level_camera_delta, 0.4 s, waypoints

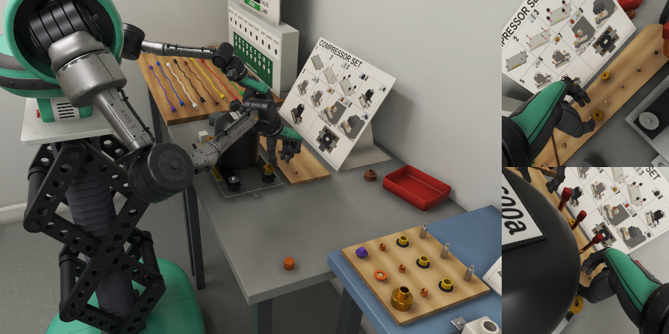R 78 628 999, 0 100 0, 68 0 74, 28, tips 16 26 124, 23 69 125, 6 69 125, -10 40 66, -21 39 60. L 20 608 1253, 0 100 0, -99 0 -10, 36, tips 15 -21 124, 24 -73 126, 6 -72 125, -10 -40 66, -22 -40 59. Base. Camera 1485, 0 55 84, 100 1 0

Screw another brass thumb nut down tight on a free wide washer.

R485500466500500500503t499498500i500500500m500499500r500500500l501500499 L500500499t500500500i500500499m500500500r500500500l501500500 B500500500
